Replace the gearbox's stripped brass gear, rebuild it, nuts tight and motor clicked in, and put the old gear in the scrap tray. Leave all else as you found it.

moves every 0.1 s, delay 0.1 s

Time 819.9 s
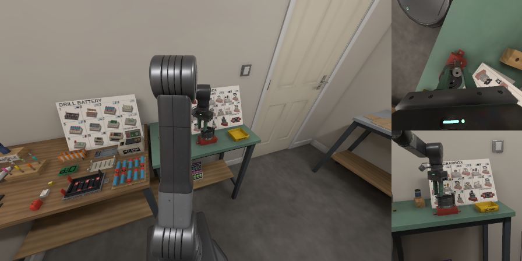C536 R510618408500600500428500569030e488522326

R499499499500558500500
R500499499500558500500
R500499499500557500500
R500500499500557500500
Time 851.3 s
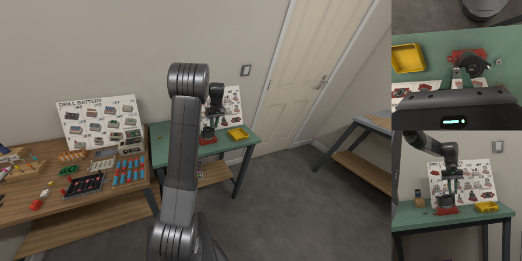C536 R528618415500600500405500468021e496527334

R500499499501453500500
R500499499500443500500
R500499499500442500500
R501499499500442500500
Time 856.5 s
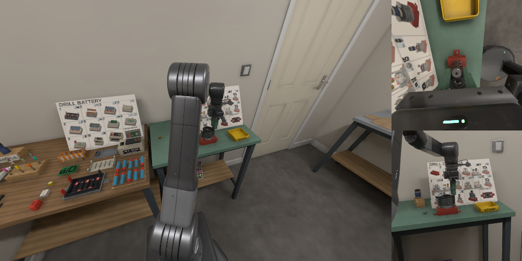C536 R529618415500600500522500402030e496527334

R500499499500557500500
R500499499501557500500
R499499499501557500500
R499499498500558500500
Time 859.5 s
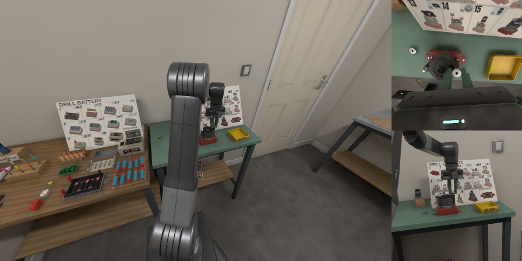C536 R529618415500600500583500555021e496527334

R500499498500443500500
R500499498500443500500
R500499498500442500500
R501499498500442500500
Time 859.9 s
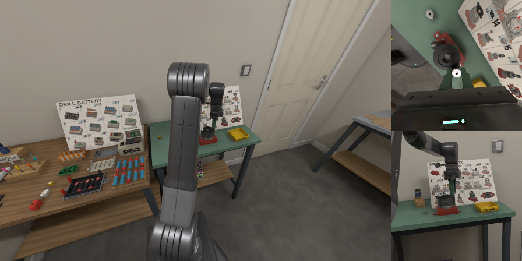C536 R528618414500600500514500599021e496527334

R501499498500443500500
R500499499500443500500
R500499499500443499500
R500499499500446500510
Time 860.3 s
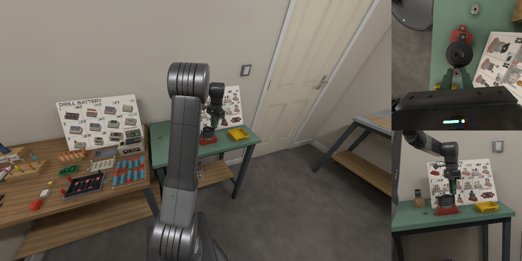C536 R528618415500600500435500576021e496527334

R501499499500466500509
R500499499500487500500
hold
R499500499500504500500
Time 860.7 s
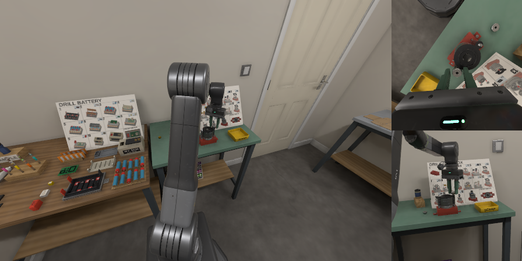C536 R529618415500600500410500543031e496527334

R500499498501525500500
R500499498501547500500
R499499498500557500500
R499500500499559500500
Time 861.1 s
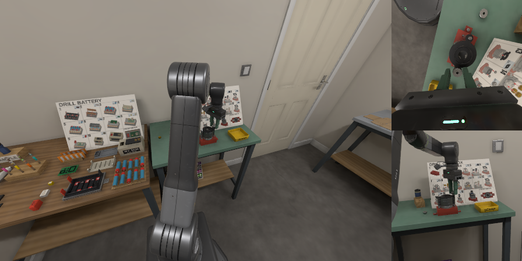C536 R529618414500600500438500579030e496527334

R499499500500559500500
R500499499500559500500
R499499498500559500500
R499499498500559500500
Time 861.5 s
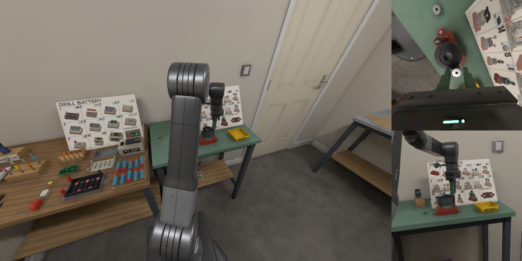C536 R529618415500600500521500598030e496527334

R499499499500559500500
R500499499500559500500
R500499499500559500500
R500499498500559500500
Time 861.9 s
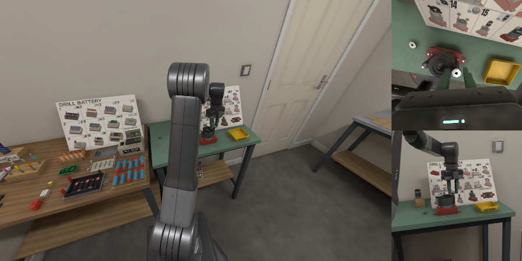C536 R529618415500600500588500547030e496527334

R499499499500560500500
R499499499500560500500
R499499499500559500500
R499499498500559500500
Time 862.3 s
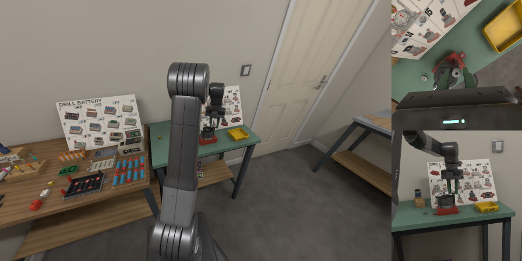C536 R529618415500600500593500463030e496527334

R499499499500559500500
R500499499500555500470
R500499499500535500500
R500499498501513500500
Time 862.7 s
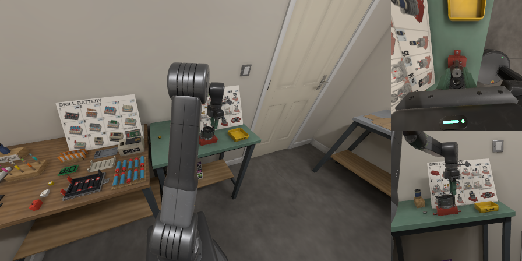C536 R529618415500600499537499407030e496527334

hold
R499499498500500500500
hold
hold
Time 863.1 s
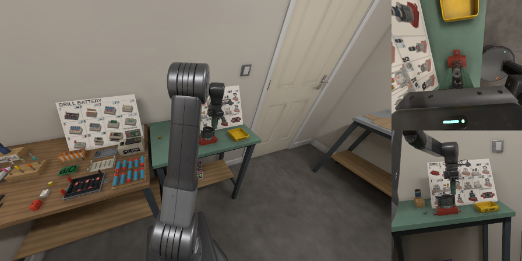C536 R529618414500600500532500405021e496527334

hold
R499499499500475500500
R499499499500451500500
R499499499500442500500
R499499498500441500500
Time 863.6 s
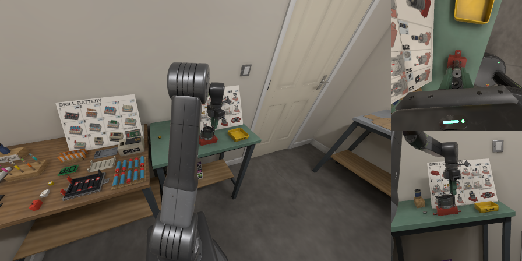C536 R529618415500600500563500422021e496527334

R499499498500441500500
R500499498500441500500
R500499498500441500500
R500499498500440500500
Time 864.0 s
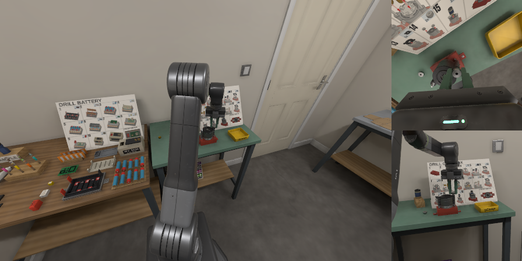C536 R529618415500600500600500497021e496527334

R500499498500440500500
R500499498500441500500
R500499498500441500500
R500499499500441500500
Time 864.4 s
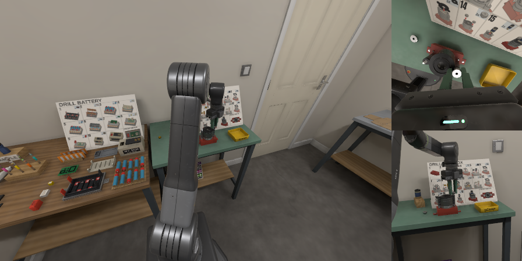C536 R528618415500600500566500575021e496527334

R501499499500441499500
R501499499500441499500
R501499499500441500500
R500499499500441500500
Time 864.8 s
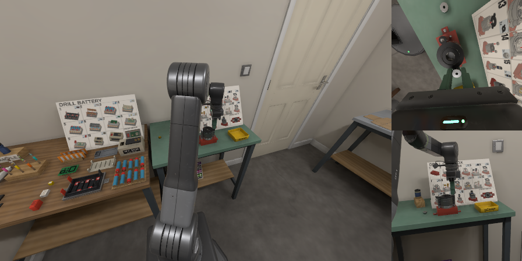C536 R529618414500600500485500599021e496527334

R501499499501441500500
R500499500501444500500
R500496500501465500500
R500493500500487499500
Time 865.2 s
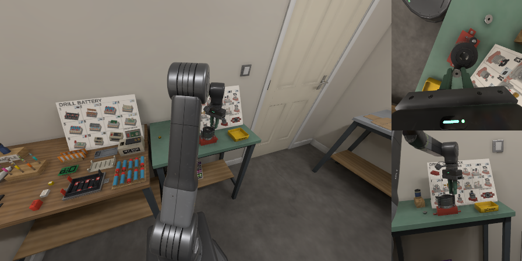C536 R528618414499600500416500554021e496527334

hold
R500497500
hold
hold
R500492499
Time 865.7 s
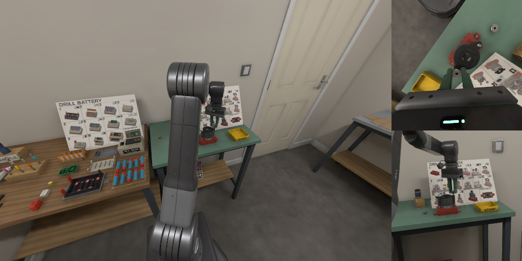C536 R528617414500600499410501544021e496527334

R501486499501502500500
R506485499501509500500
R511490498500519500500
R519498497500533500500
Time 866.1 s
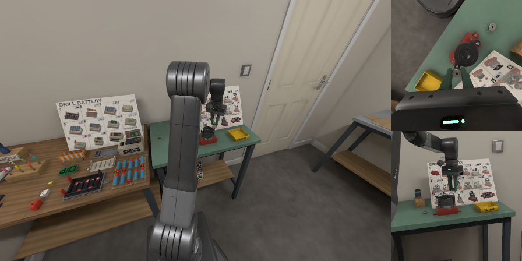C536 R530613414500600500412500548021e496526332

R526506496500543500500
R530517495500549500500
R531526495500550500500
R527535496500545499500
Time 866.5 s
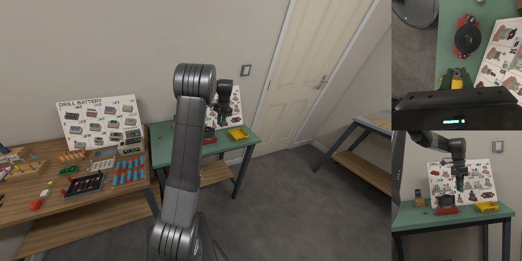C536 R540615413500600500454500589021e501528334

R522540497500537499500
R514540497500525499500
R508536497501514500500
R502527498501507500500
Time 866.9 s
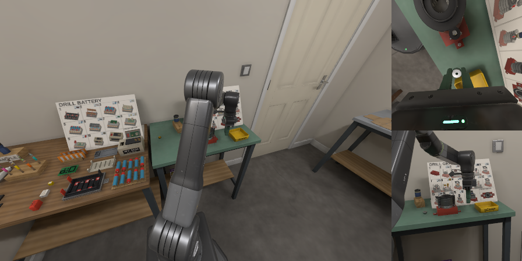C536 R550632412500600499507501600021e507533341

R500521499
R500515500
R500511499
R499505498
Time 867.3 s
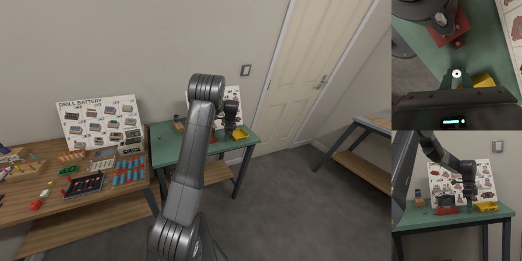C536 R551642412500600500513500599021e509536344

hold
R499499499
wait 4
R499499499
hold
hold
R499499499500500500512
hold
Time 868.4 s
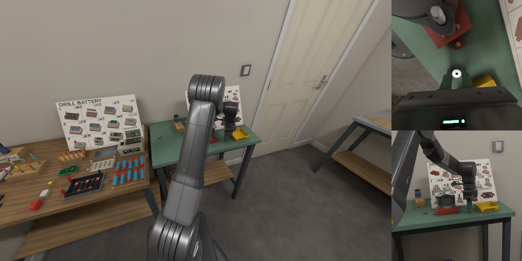C536 R550644412500600500513500599021e509537345

hold
hold
hold
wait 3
R499491499
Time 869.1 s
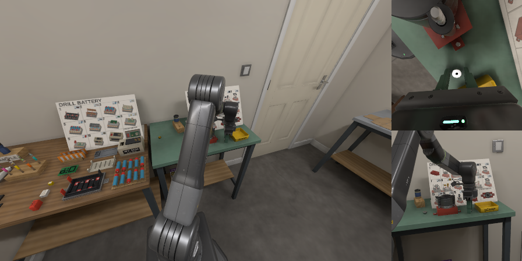C536 R550644412500600500513500599033e509537345

R499480499500501500500
R495466499500504500500
R490457499500509500540
R480451499500519500540
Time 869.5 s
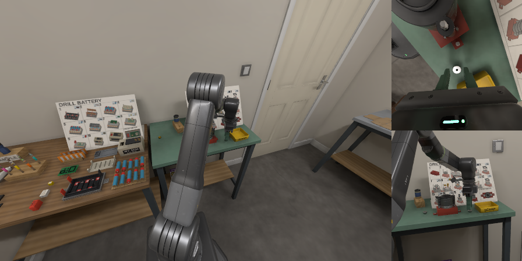C536 R550636412500600500515500599033e507534342

R471451497500528500540
R462457497500537500540
R457464497500542500540
R458475498500541500540
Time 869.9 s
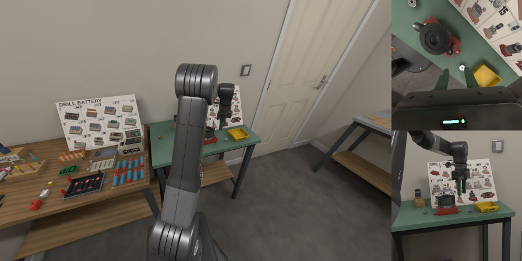C536 R538616412500600500552500586048e500527333

R462484498500537500540
R469493498500531501500
R477500498500523501500
R487506498500513500500
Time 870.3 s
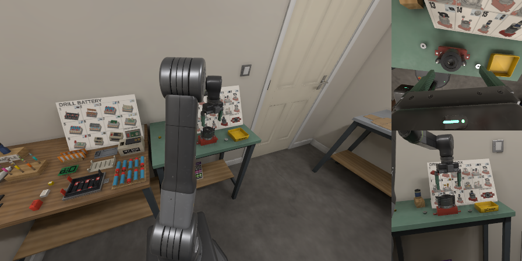C536 R523609411500600500589500546110e493523328

R494508498500505500500
R499506499
R500502499
hold
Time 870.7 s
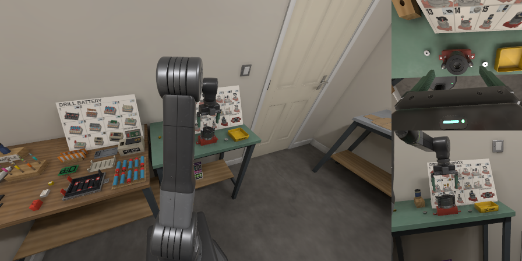C536 R519612411500600500594500535110e492523328

hold
hold
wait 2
R500507499500501500500
R500515499
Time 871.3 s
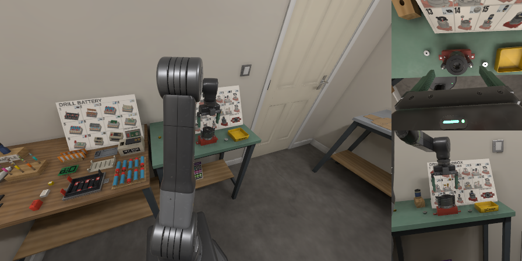C536 R519612411500600500594500535110e492523328

R500521499500501500500
R499522499
R499519499
R499514499
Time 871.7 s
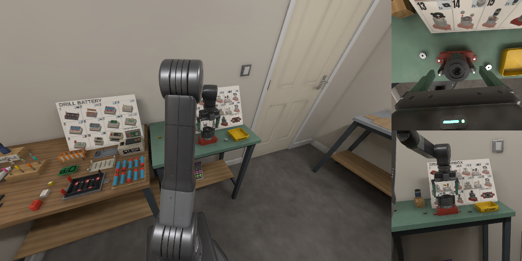C536 R519621411500600500594500534110e492524330

R500506499
hold
hold
R499499498500500500460
R499499498500500500460
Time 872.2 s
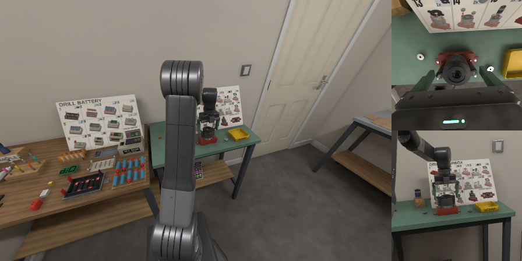C536 R519624411500600500594500534110e492525332

R500499499500500500460
R500499499
hold
R499499499501500500460
R499499499501500500490
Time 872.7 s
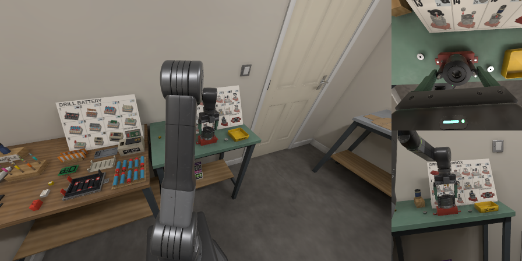C536 R519624411500600500594500534097e492525332

R500499499500500500490
R500499499500500500490
hold
hold
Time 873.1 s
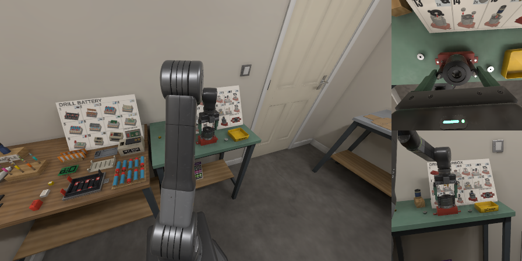C536 R519624411500600500594500534096e492525332

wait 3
R499492499
R499484499
R500479498
R500478498
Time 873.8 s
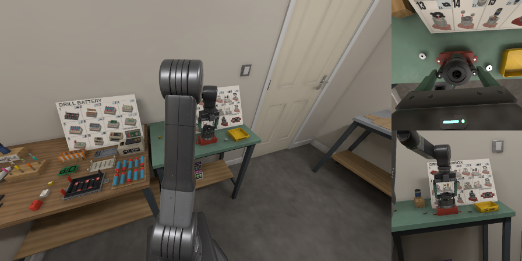C536 R519620411500600500594500534096e492525331

R498479498
R493479496
R480482489
R467487482
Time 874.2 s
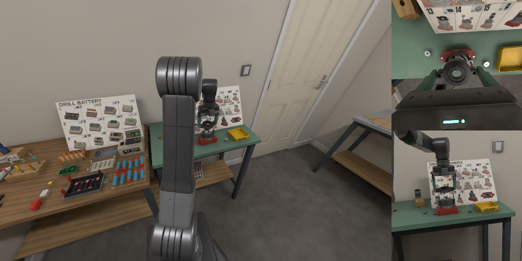C536 R517611410500600500594500534096e491523327

R457495477
R452504475
R452514475
R456522476500499500500
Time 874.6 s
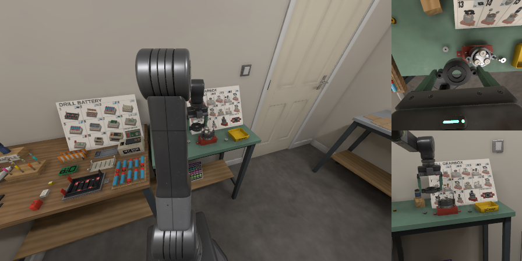C536 R499611401500600500594500534096e485518317

R462531480
R469539483
R478543488
R486542492
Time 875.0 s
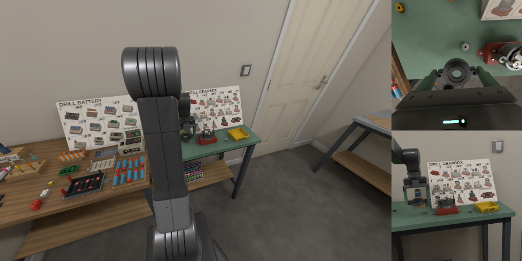C536 R484626393501600500594499535096e480517314

R493536496
R498527498
R499518499
R500512498
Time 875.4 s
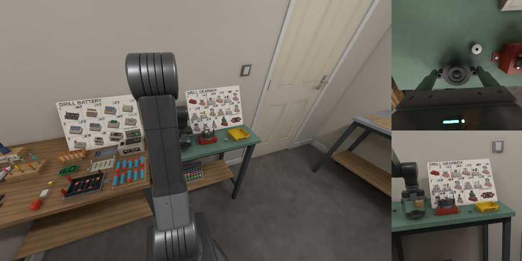C536 R481641392500600500594500535096e478520321

R500506499
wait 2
R500499499500500500500
R500500499500500500514
hold
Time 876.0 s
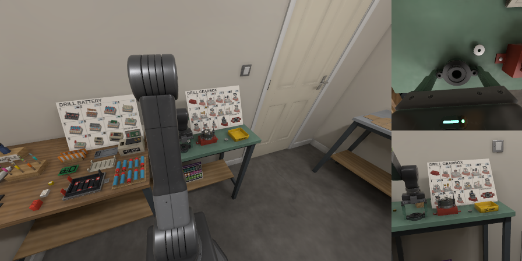C536 R481643392500600500594500535096e477521324

hold
hold
hold
hold
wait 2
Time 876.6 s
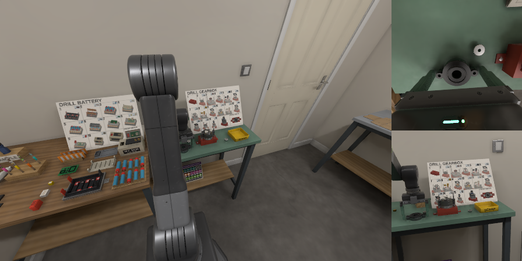C536 R481643392500600500594500535110e477521324

R500490499
R500479499
R501469500
R504463501500499500460
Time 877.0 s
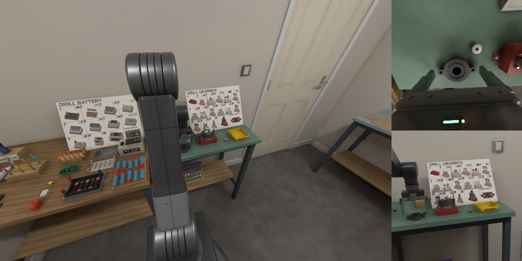C536 R481638391500600500594500535110e478520321

R510457504500496500460
R518454508500493500460
R527456513500490500500
R534462516500487500471
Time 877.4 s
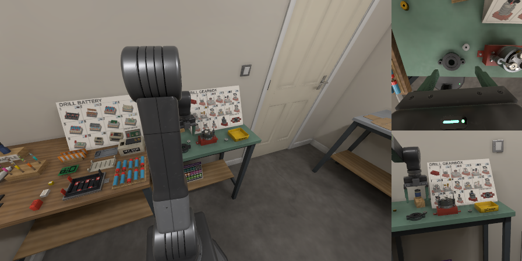C536 R487619395500600500591500542078e481517314

R539471519500485500500
R543478522500483500500
R546487523500483499500
R545494522500483499500
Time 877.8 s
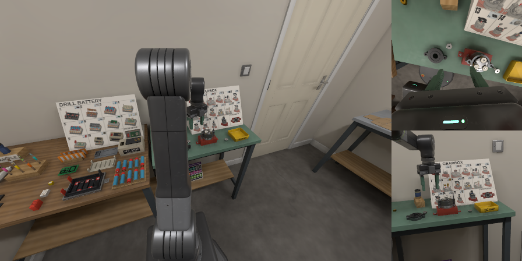C536 R504608403499600500579501562060e486518316

R538503518500485499500
R528509514500489500500
R516513508500494500500
R506512503501497499500
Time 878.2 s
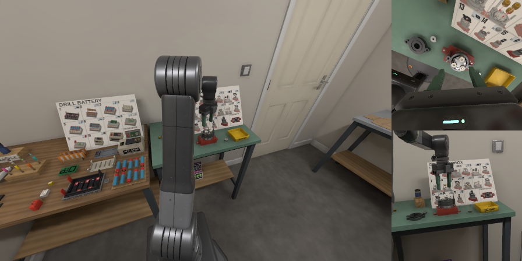C536 R518610411499600499565501576060e491522326

R500507499501499499500
hold
hold
hold
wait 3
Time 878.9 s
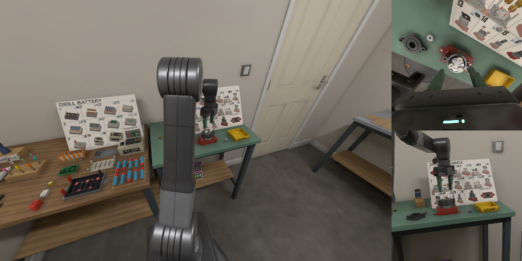C536 R519613411500600500564500577060e492523328

R500507498
R499515498
R499520498
R499521499
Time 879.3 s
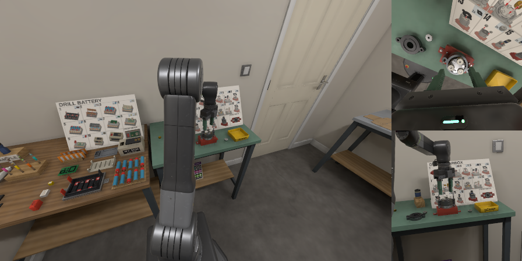C536 R519617411500600500564500577060e492524329

R500518498
R500514498
R500506499
hold
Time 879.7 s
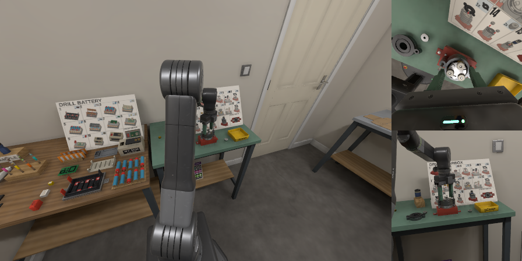C536 R519624411500600500564500577060e492525331

hold
R499499498500499500485
hold
R500499499500500500500
R500499499
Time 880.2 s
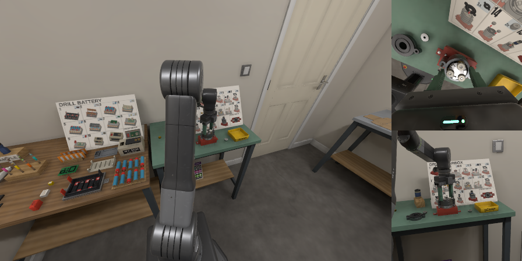C536 R519625411500600500564500577060e492525332

hold
hold
hold
R499499499500500500506
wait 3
R500491499
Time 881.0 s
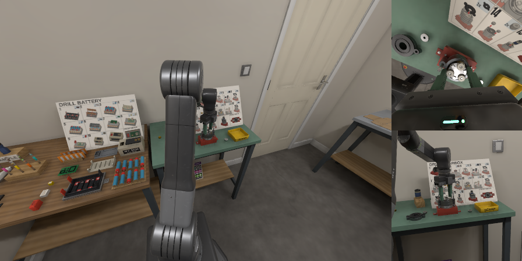C536 R519624411500600500564500577048e492525332

R500482499
R500476498
R500475499
R500475500500501500500
